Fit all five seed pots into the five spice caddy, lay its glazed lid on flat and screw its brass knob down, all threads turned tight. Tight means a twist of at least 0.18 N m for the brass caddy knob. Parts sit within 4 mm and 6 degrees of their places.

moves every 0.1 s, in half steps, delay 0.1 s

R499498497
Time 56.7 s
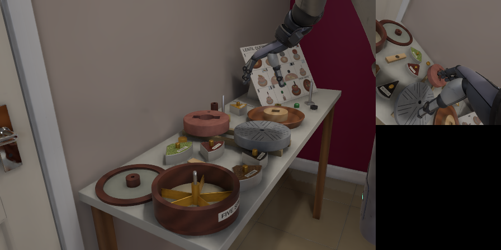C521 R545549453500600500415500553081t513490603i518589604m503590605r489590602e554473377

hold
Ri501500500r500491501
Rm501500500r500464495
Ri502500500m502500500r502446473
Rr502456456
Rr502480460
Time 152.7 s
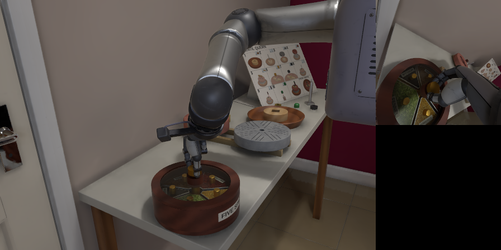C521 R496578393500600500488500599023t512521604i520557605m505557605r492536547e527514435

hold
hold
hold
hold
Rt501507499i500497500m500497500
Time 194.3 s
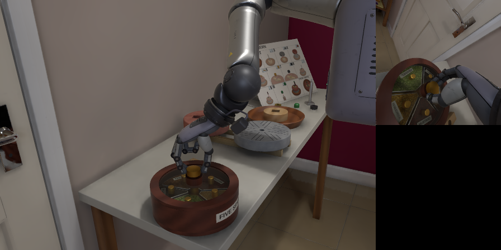C521 R496578392500600500401500516027t513519604i520559605m505559605r492534555e539493450

Rt500499500i500499500m501496500
Rt500501500i500498500m501500500
Rt501517495i499491497m499494497r500500499
Rt503532487i498483494m499487494r500500498
Rt505540479i497478491m499481491
Rr500500498
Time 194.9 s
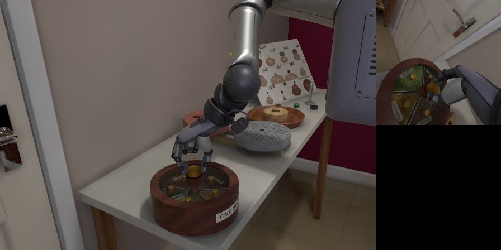C521 R496578393500600500401500516021t513523604i521557605m505556604r492534553e539493450

R499500497i496478491m499481492r500500498
R499502497t505538480m499482492r500500498
R499504497499510502500t505536482i495479492m499483493r500500498
R498504499499524502500t505532485i496482493m500484493r500500498
R498502499500536500500t504528488i496484495m500487495r500500498
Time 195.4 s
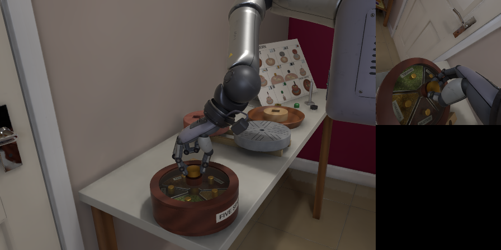C521 R496578392500600499402500518020t513523604i521556605m504556604r492534551e539494450

R500502500500544500500t505526490i498485496m501488496r500500498
R500502500500550500500t506525491i497487496r500501498
R500502500501552498500t508524491i497489496m500489496
R502502501501550498500t509522493i497491497m499491497r500501499e478524476
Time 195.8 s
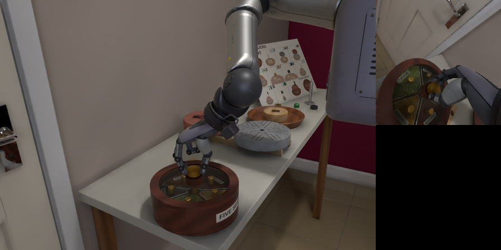C521 R496579392499600499408500539021t508522604i521554605m506557604r492534549e535496446

R502502501501548498500t511520494i497492497m499492497r500501499
R503500503501544498500t513520494m499491497
R503500503501540498500t511522493m500489496r500501499
R503500503500534500500t512526490i497489496m500487495
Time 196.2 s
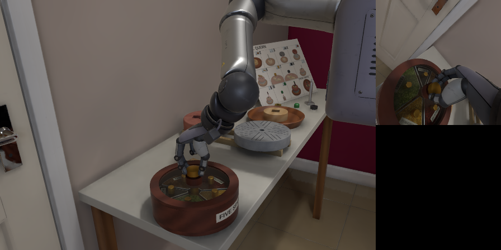C521 R496579392500600500424500565021t509522604i520555605m505556604r492536547e531500441

R500498500500524500500t511531487i497484495m500487495
R501498498500516500500t511532485i497483494m499486494
R500498500500510500500t512533485i497482494
R500498500t513532486i497483494
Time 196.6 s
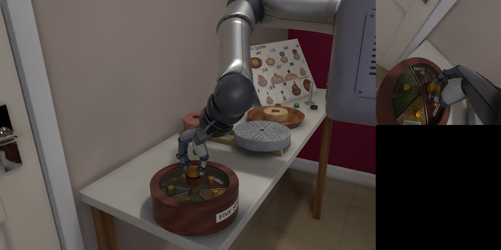C521 R496579392500600500433500574020t509523604i520555605m505555604r492536547e530501440

Rt513530486m500487494
Rt514528488i498485495m500489495
Rt514525490i498487496m500490496
Rt514523491i498488496m500491497
Rt514522492m500492497
R499498497500504500500t513520493i497489496m500493497
R499498497500512500500t513519494i497489497
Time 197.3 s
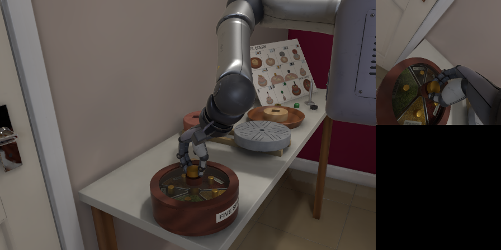C521 R496579392499600500434500575020t510523604i521555605m505555605r492536547e530501440

R499500497500524500500
R498500499500538500500t513521493m500492497e490524486
R499500497500548500500t514523492i498488496
R499500497500546500500t515524491i498487496m500491497
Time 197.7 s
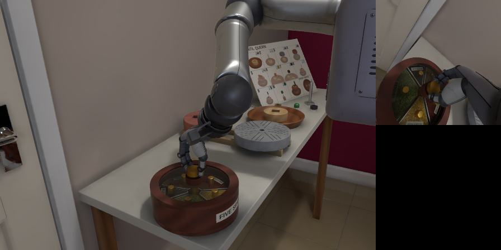C521 R496579392499600500442500582021t509522604i520556605m505556604r492536547e529503438

R499500497500540500500
R501500498501526498500t516525491m499490496
Rt510524491
hold
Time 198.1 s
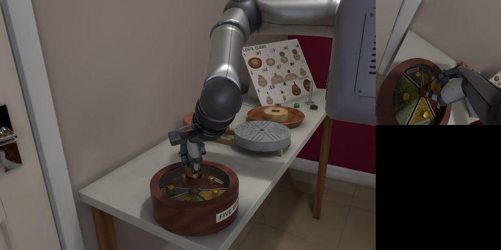C521 R495579392499600500462500592021t517522604i520554605m505557605r492536547e527506436

R504498501500504500500t506525490m500488495
Rt503524491i497488496
Rt495516494m500488495
Rt495503499i499496498m500495498
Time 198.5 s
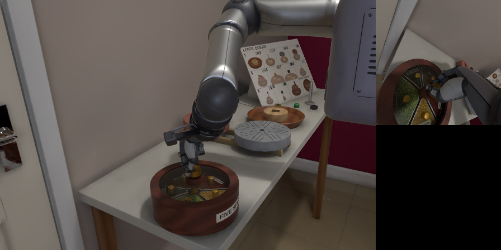C521 R495579393499600500465500594002t527537599i519551604m505554604r492536547e527506435

Rt498490504i501502501m500502501
Rt498488504i501504501m500504501
Rt498487504i501505501m500505501
Rt497489503i500505500m500505500
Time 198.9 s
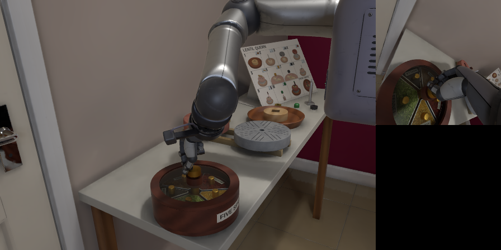C521 R495579393499600500465500594010t528533601i520553605m505557605r492536547e527506435

Rt494486502i500510500m500508500r500499502
Rt489484502i500512500r500498505
Rt487484501i500509500r500498506
R501500498t491493501i500503500r500499505
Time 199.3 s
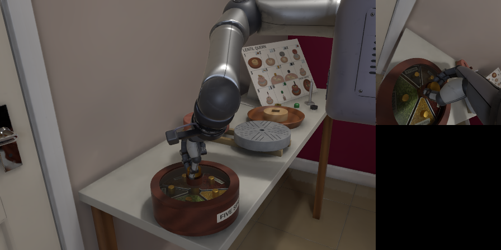C521 R496579392500600500465500594036t520516604i520565605m505565605r492535550e527506436

Rt495499500r500500504
R501496498t498495500i500506500m500508500
R501486498t499487500i500514500m500515500
R500462500e503466499
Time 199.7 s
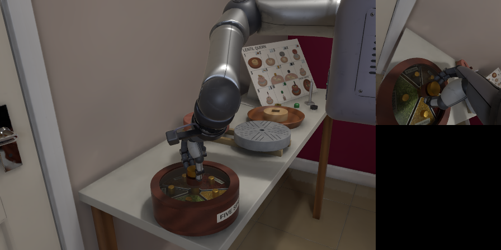C521 R496579392500600500465500594048t513509604i520570606m505569605r492534555e527506435

R500428500e508432501
R500398500m500503500e516402497
R501384498e523386493
R501396498e527396490
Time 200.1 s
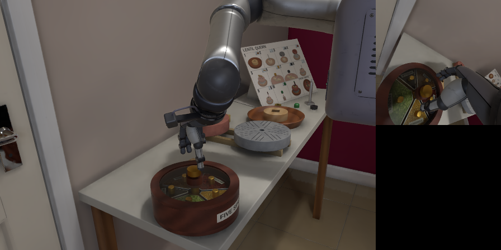C521 R496566393499600500465500594070t513498604i520580605m505580605r492534555e530492435

R503424497
R501456496
R501480498
hold
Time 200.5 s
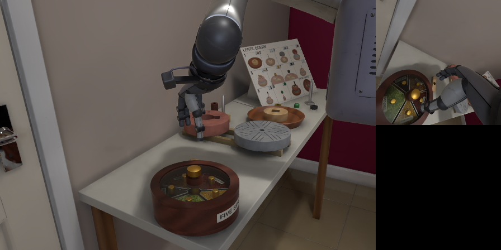C521 R496554392500600500465500594070t513498604i520580605m505580605r492534555e532483434

hold
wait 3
R500502500
hold
hold
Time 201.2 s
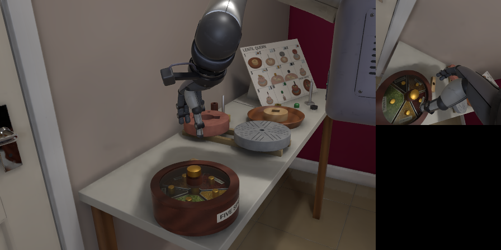C521 R496554392500600500465500594070t513498604i520580605m505580605r492534555e532483434

hold
hold
hold
hold
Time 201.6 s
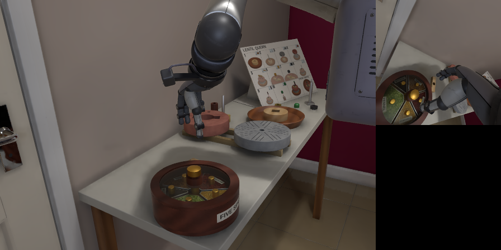C521 R496554392500600500465500594070t513498604i520580605m505580605r492534555e532483434

hold
hold
hold
hold
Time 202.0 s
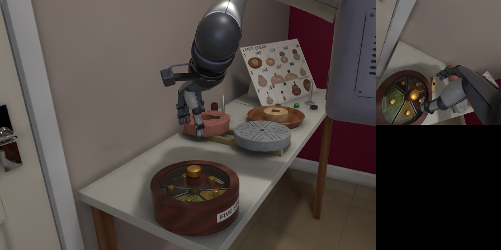C521 R496554392500600500465500594070t513498604i520580605m505580605r492534555e532483434

done
